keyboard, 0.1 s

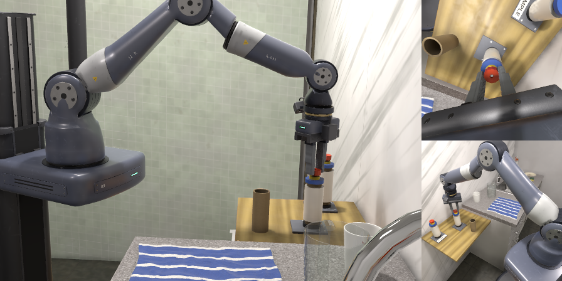R 255 322 1178, 0 100 0, 76 0 65, 26. Base. Camera 476, 0 21 98, 100 -1 0

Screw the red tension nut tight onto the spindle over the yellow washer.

> e12 x15
